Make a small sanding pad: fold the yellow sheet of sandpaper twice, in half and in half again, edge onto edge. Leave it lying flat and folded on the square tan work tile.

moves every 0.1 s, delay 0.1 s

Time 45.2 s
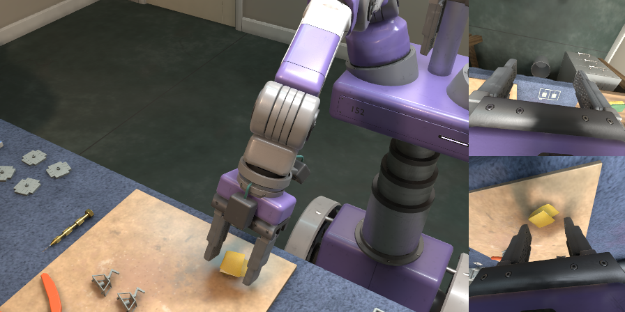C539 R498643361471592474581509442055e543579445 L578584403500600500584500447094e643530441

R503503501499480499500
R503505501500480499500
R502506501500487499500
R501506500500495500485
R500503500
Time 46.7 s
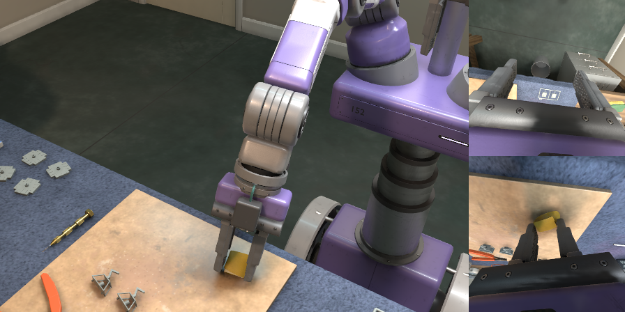C539 R499645361477592468595513470033e540575448 L578584403500600500585500447094e643530441

R500496497501500504500
R502498494502500505500
R503503495501500504500
R501507498
hold
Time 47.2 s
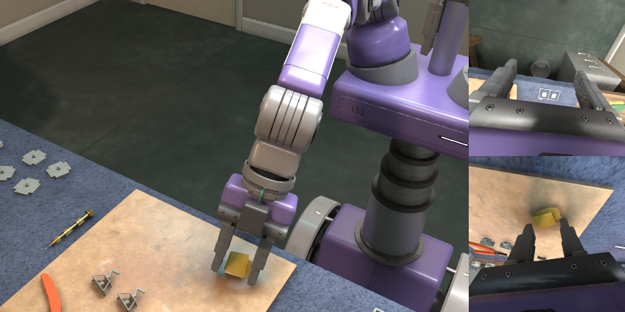C539 R499644360471591470593520471042e543576446 L578584403500600500584500447094e643530441

R499505501501500500500
hold
hold
R500506500501500501496
R501506500501500501492
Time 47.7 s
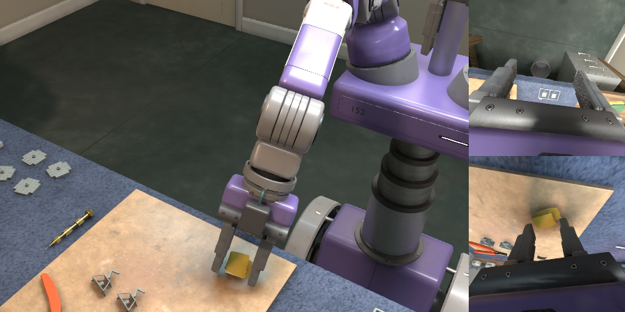C539 R499644360471591469593520471042e543576446 L578584403500600500585500447094e643530441

R502506500501500503500
R503506499502500504489
R501505500503500505500
R502505500502500505500
hold
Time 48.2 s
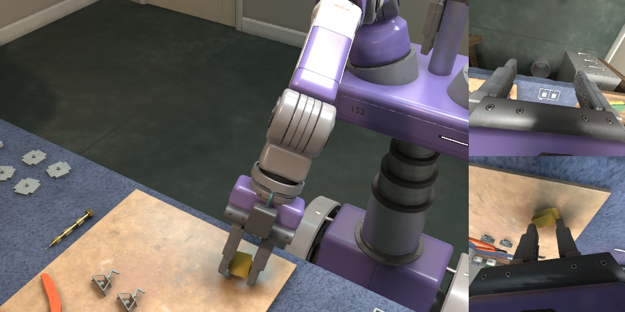C539 R500644359466589471592526471031e546576445 L578584403500600500585500447094e643530441

R501506500501500501497
R501506500501500500496
hold
R500506500501500499507
R499506501500500498500
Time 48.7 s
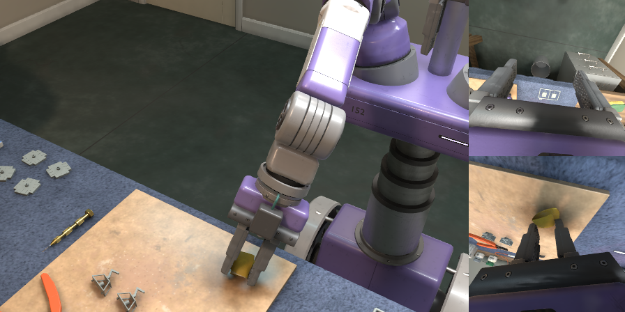C539 R501644359463588471591529471028e548576445 L578584403500600500585500447094e643530441

R497505501500500497514
R496504501500500496500
R498503501499500495500
R499501501
R499498500
